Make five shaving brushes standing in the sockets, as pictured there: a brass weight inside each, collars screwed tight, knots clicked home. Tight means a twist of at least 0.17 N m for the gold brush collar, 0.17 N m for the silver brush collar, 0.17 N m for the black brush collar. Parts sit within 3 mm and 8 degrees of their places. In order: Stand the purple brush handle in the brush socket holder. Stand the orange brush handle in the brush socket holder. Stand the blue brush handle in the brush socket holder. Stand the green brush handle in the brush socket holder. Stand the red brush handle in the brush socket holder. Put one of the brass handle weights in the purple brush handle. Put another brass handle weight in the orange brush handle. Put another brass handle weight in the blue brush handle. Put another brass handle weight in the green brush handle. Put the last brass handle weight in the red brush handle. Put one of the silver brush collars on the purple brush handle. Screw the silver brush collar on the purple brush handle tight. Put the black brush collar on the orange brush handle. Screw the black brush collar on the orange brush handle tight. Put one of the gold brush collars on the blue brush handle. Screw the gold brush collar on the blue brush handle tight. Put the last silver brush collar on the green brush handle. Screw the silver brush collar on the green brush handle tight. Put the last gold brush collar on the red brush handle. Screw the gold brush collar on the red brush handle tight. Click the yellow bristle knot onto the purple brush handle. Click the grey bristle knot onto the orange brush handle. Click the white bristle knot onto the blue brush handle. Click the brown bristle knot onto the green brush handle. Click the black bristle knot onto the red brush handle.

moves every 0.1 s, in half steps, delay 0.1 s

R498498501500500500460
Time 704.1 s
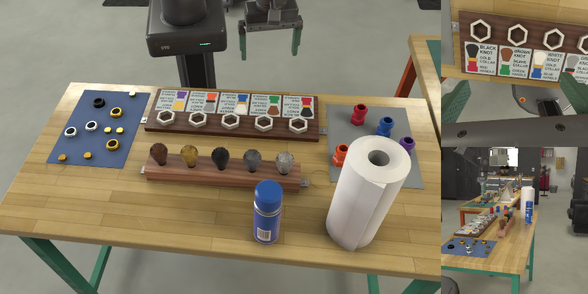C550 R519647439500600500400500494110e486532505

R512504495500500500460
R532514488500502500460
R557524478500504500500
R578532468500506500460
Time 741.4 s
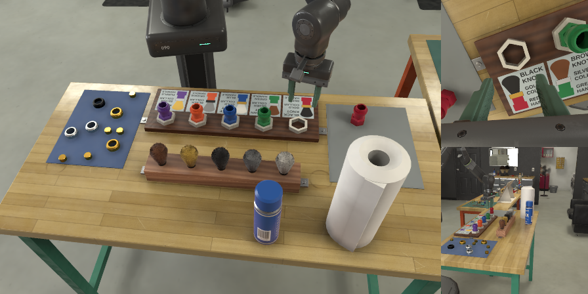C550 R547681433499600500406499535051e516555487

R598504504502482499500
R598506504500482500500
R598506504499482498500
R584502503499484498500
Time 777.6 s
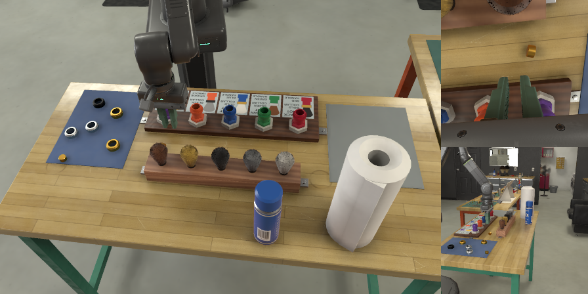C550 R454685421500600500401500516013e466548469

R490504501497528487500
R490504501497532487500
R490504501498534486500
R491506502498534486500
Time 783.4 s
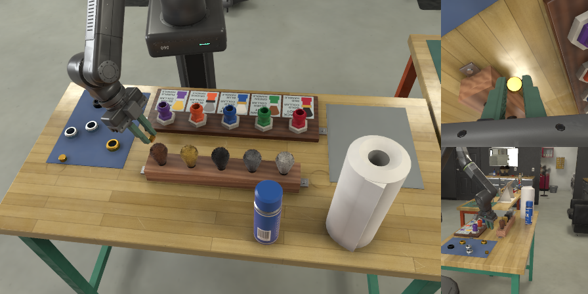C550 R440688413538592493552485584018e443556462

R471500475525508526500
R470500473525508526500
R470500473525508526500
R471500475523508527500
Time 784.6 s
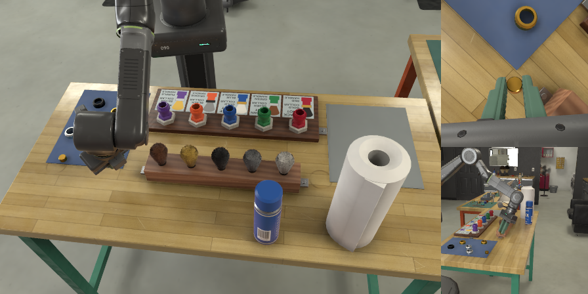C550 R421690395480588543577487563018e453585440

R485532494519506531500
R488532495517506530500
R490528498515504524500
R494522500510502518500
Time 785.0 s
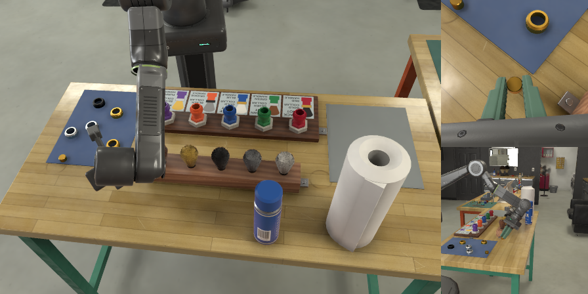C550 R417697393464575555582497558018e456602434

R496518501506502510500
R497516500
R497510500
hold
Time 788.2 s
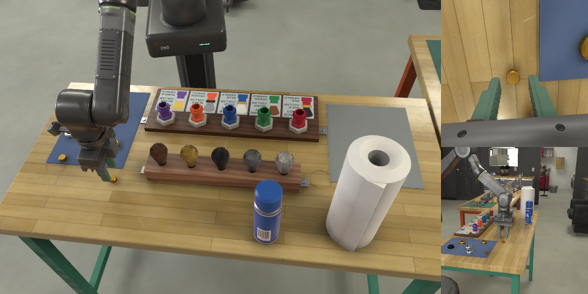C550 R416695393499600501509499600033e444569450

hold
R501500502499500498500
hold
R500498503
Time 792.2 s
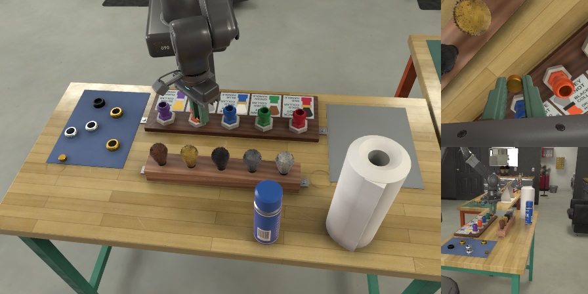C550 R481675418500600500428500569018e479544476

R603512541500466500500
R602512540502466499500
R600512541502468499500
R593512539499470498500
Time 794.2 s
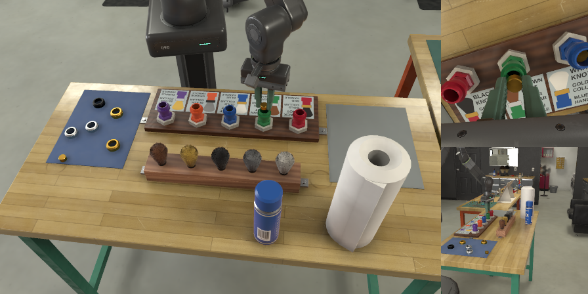C550 R516683432500600500406500535018e500548482

R498512501
hold
hold
hold
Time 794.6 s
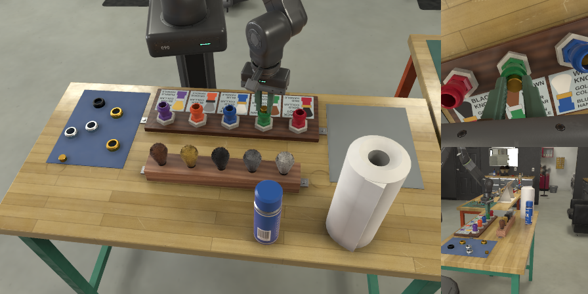C550 R516685432500600500406500535018e500549481

R500498503500500500515
hold
hold
hold
hold
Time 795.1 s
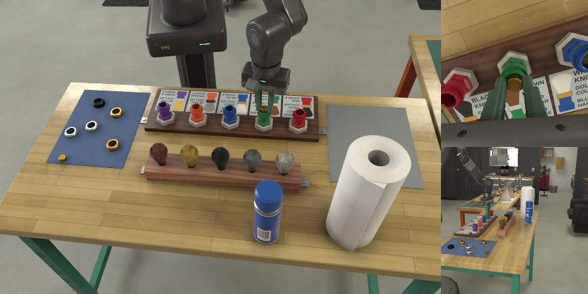C550 R516685432500600500406500535033e500549481

hold
R493488501
R484470500
R463466497500498500500
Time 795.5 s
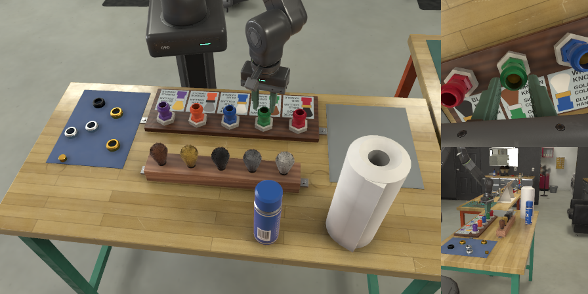C550 R515682432500600500406500535033e499547482

R434478493
R409494488500496500500
R396504486499494498500
R392512487
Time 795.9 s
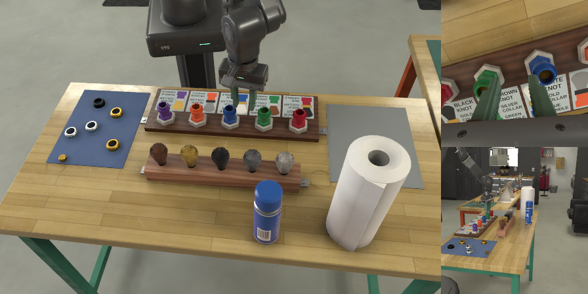C550 R497680429501600500405501532033e488544480

R391512485498496501500
R391512485500494503500
R392512487
R392512487500496500500
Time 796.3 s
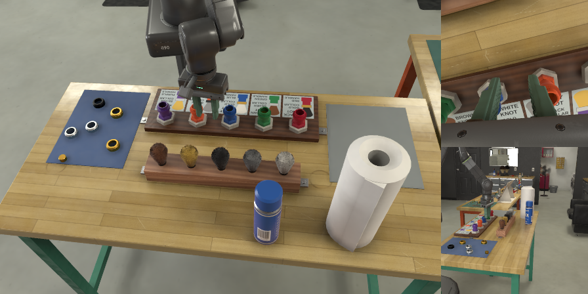C550 R473683425500600500404500529033e476546474

R392510487500494500500
R391510485498494501500
R392512487498496501500
R392512487498496501500
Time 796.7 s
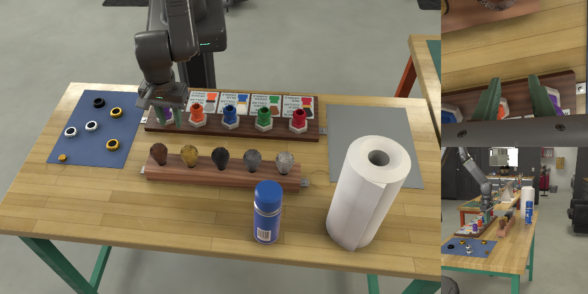C550 R449686422501600500403501525033e462548468

R393510485500496503500
R392512487501496502500
R393512485500494500500
R392512487
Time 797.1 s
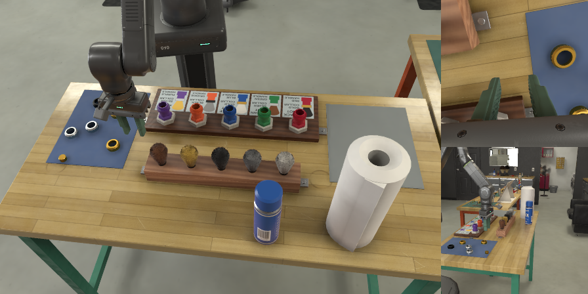C550 R425689418501600500402501521033e448553464

R393510485498496501500
R393510485500494503500
R393510485500494503500
R395512487500496500500
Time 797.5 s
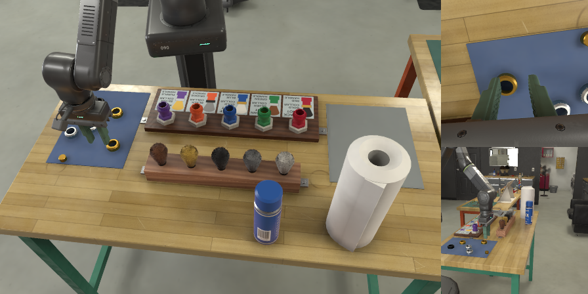C550 R401691414500600500401500517033e433559461

R395512487500496500500
R409510488498496501500
R433506492
R461502497500498503500
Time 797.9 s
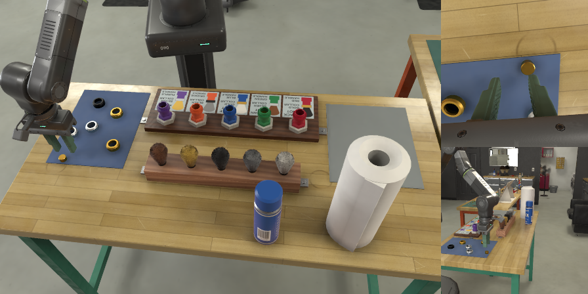C550 R381694411501600500401501515033e421567459

R484500500
hold
R503498500500500500500
hold
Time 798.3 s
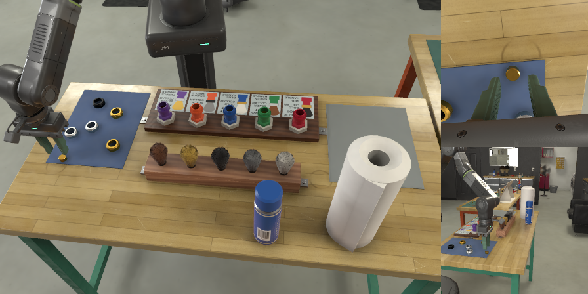C550 R379694411500600500401500514033e420568459

R503498503
R503506503
R503522500
R504532499
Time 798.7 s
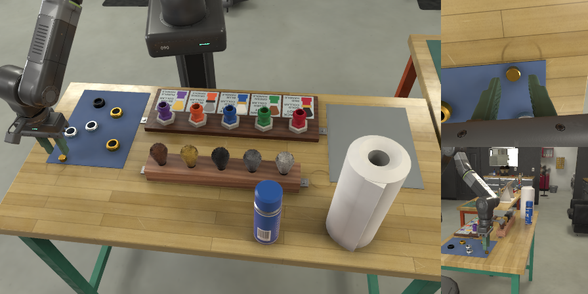C550 R379697411500600500401500514033e420569458

R503528500
R501516502500500500481
R501506502
hold
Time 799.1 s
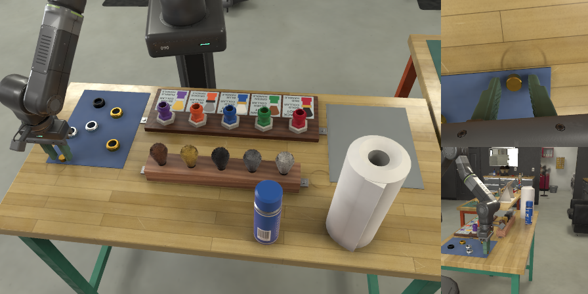C550 R379701411500600501401500514033e419572456

hold
hold
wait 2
R501498502498500501495
hold
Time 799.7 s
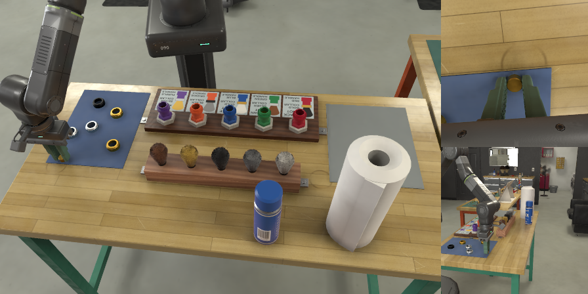C550 R379701411500600501401500514018e419572456

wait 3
R503498503
R504498502
R504498502
hold
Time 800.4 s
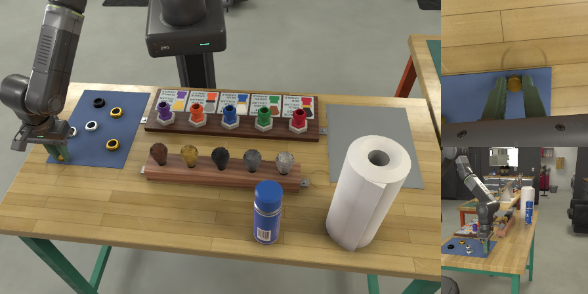C550 R379701411500600500401500514018e419572456

hold
R510478502
R522458505
R551456507
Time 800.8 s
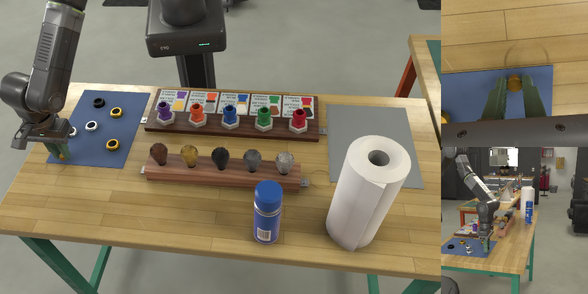C550 R382697411500600500401500514018e421568458

R579466509
R597476509
R605484513
R608488513
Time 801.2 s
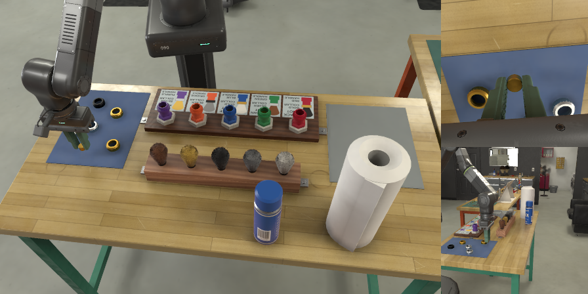C550 R401692413499600500401499514018e434560461

R608488513
R608488513
R608488513
R608488513
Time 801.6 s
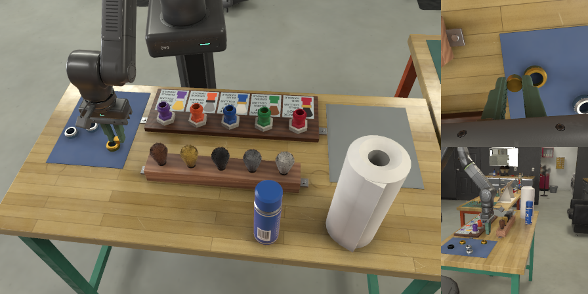C550 R422690416499600500401499514018e445555462

R607486512
R607488512
R608488513
R608488513500500497500
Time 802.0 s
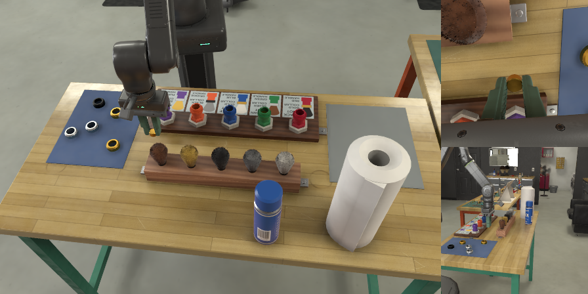C550 R449687419499600500401499514018e463550466

R607486512
R607488512
R607488512
R607488512
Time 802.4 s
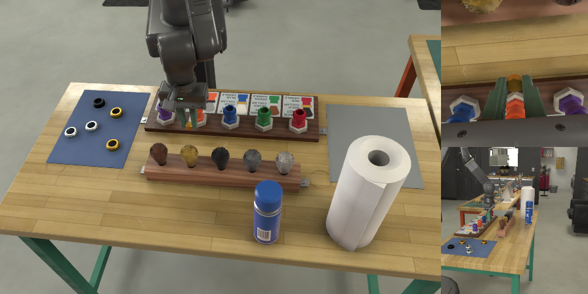C550 R470685421500600500401500514018e473548470

R607488512
R605488513
R605488513
R607488512
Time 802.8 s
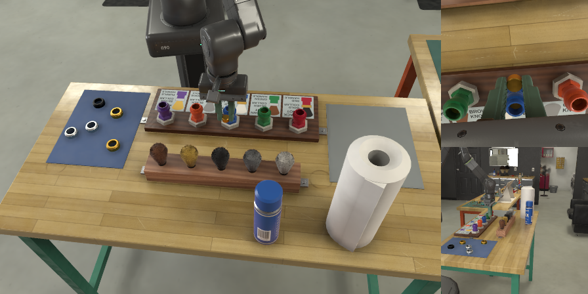C550 R497682424500600500401500514018e489547476

R607490512
R607494512
R605496513
R604498514
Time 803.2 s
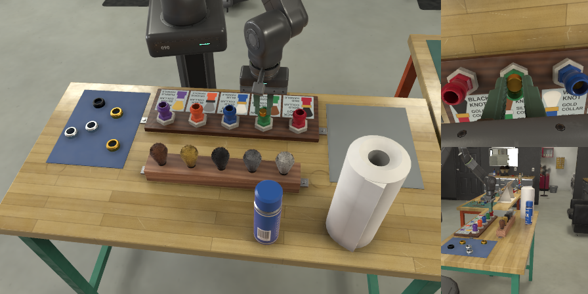C550 R521681426500600500401500514018e501550481

R600498513
R579498509
R553498507
R525496505
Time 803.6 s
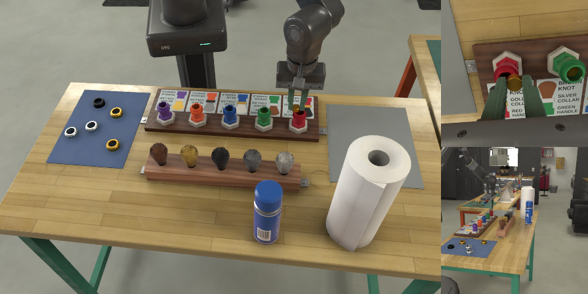C550 R539681428500600500401500514018e510553483

R507498502
hold
hold
hold
hold
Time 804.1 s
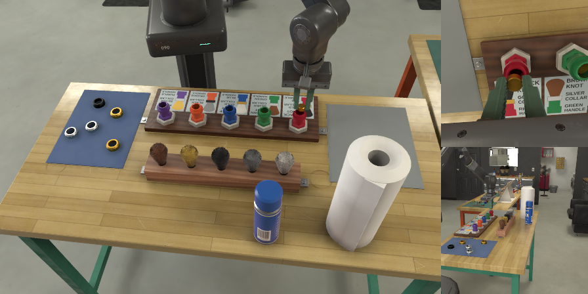C550 R540681429500600500401500514018e510553483

R496498501
hold
hold
R497498503
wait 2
R498506501
R496516501
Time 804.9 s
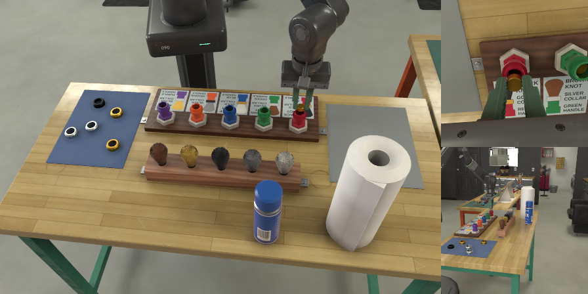C550 R540681429500600500401500514018e510553483

R496518501
R498514501
hold
R498500501
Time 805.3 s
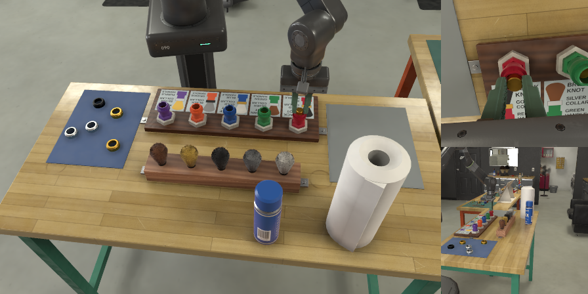C550 R539685428500600500401500514018e511555482

hold
hold
R498498501500500500532
hold
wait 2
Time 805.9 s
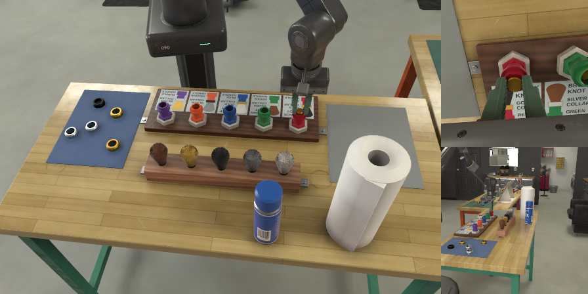C550 R539685428500600500401500514038e511555482

hold
hold
R497496503
R490480503500496500500
R477464504500488500500
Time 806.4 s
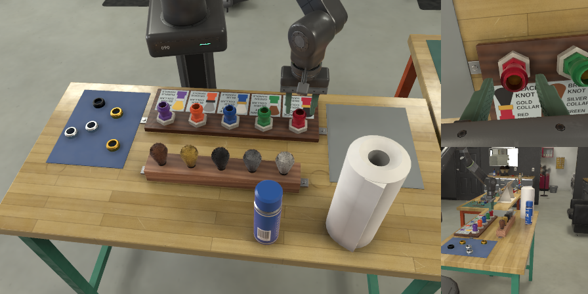C550 R539684429500600500401500514050e511554482

R453466506500480500500
R427478507500472500500
R410490508500466500500
R403500509500464500500
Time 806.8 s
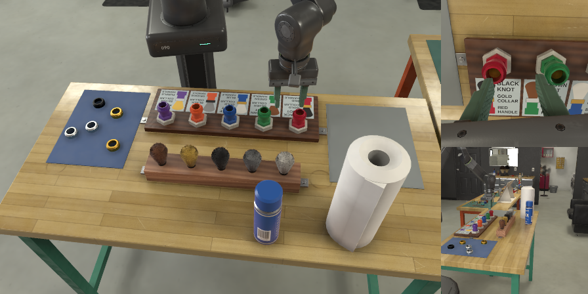C550 R527678429500600500400500496050e502548484

R400504509500464500500
R400502509500464500500
R398502510498464501500
R398502510498464501500
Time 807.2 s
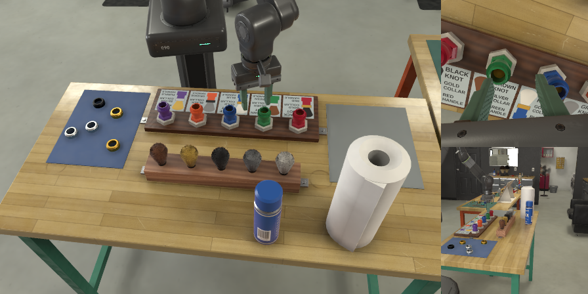C550 R508679431501600501404501472050e494545483

R401502510500464500500
R403502509500464500500
R400502509500462503500
R400504509500462503500
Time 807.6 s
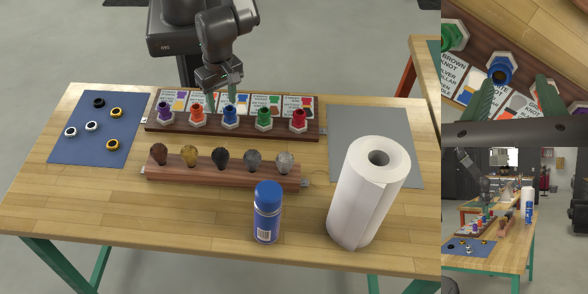C550 R483680432501600500417501444050e480542480

R401504510500464500500
R401502510500464500500
R400502509498462501500
R401502510498462501500
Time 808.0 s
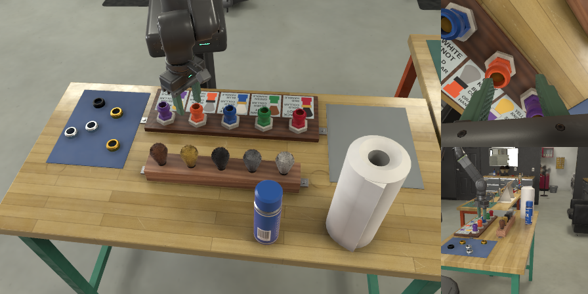C550 R461681434501600500437501423050e468541478

R401502510500464503500
R400504509500464503500
R403510509500464500500
R403514509500464500500
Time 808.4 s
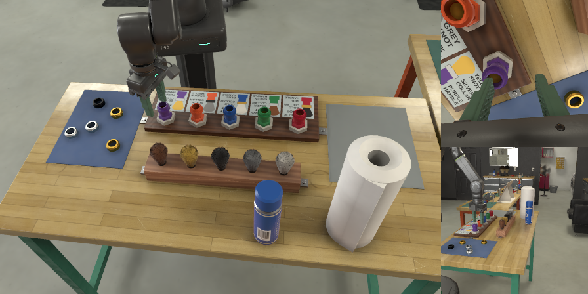C550 R439682436500600500461500408050e455542476

R404518510500462503500
R406522509500462503500
R407524508498464501500
R406526509500464500500
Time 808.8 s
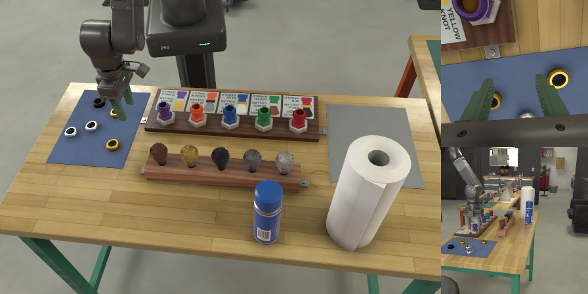C550 R418687437500600500488500401050e441547472

R406526509500464500500
R411524510498464501500
R431518508500472503500
R453512506500480503500
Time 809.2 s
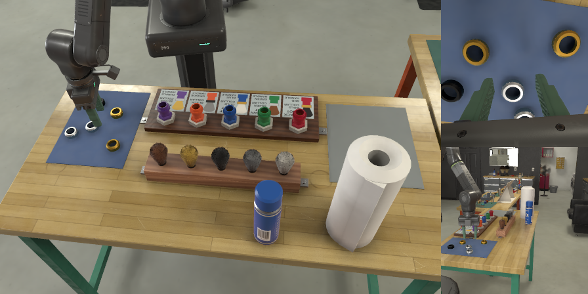C550 R397693439501600500515500401050e428553470

R477504501
R494500502500498500500
hold
hold
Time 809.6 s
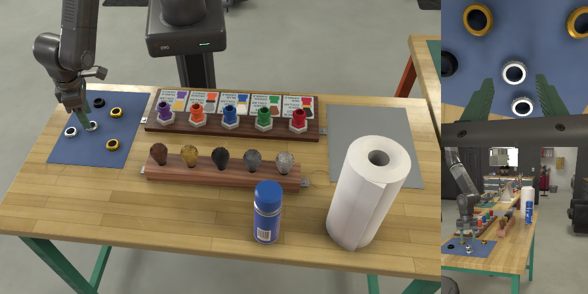C550 R393694439500600500521500402050e425554469

hold
hold
R504498502
R507498502
hold
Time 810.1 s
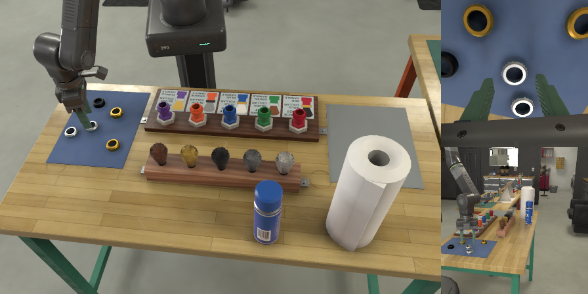C550 R393694439500600500521500402050e426554469

hold
hold
R501518502
R501536502
R501536502
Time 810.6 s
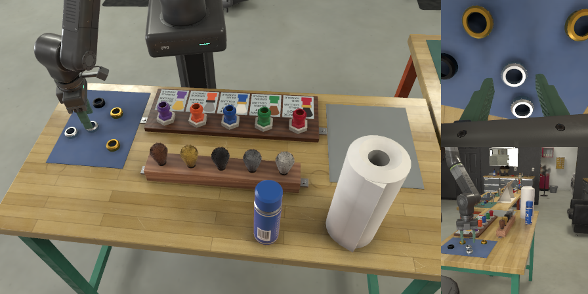C550 R393697439500600500521500402050e425557467

R501524502500500500478
R501512502
hold
R501500502
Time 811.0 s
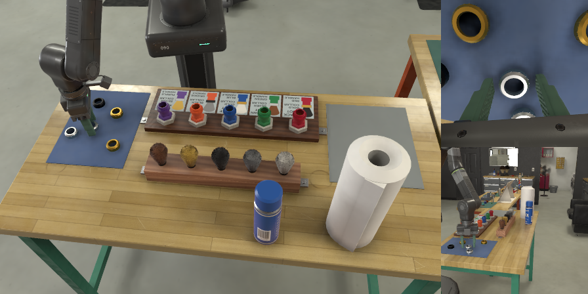C550 R393702439500600501521500402050e424559465

hold
hold
hold
R501498502498500501492
hold
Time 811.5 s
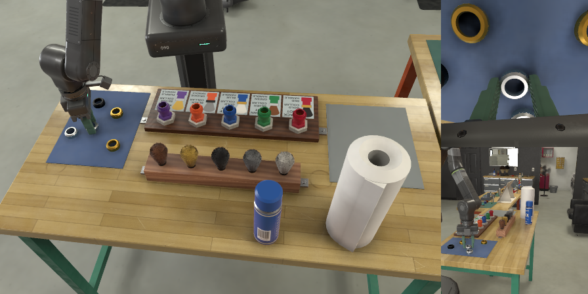C550 R393702439500600500521500402035e424559465

hold
R507480502500496500500
R517460504500488500500
R541452505500478500500
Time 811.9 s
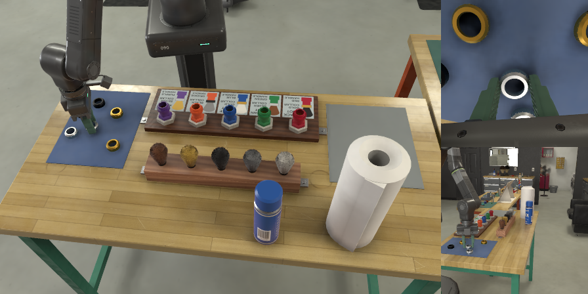C550 R394699439500600500523500403035e426556467

R565454505500470500500
R580460505500466500500
R589466506500464500500
R592470506500464500500
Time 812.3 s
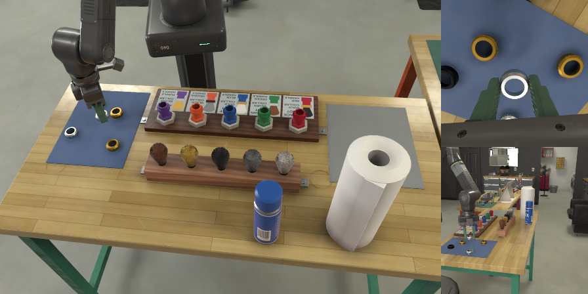C550 R406691440500600500542500409035e435549471

R592472506502464499500
R590472505502464499500
R590474505499464498500
R592478506499464498500
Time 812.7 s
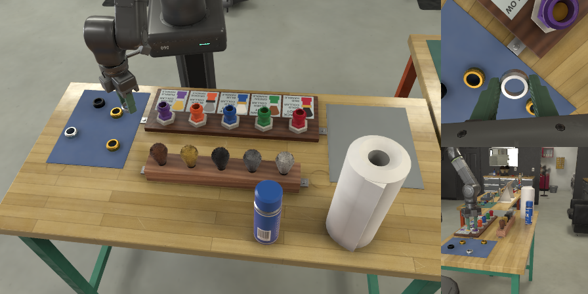C550 R429684441499600500568501427035e452542477

R587484507500466500500
R570492506502472499500
R548498504500480497500
R524500503
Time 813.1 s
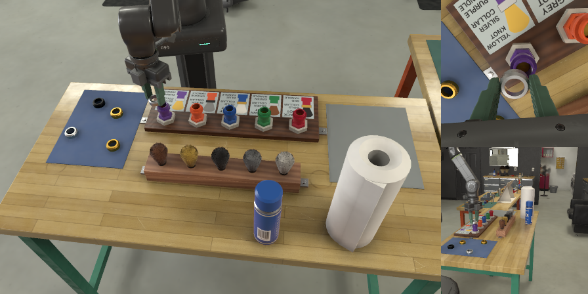C550 R446681442500600500583501445035e461539480

R507498502500498500500
hold
hold
hold
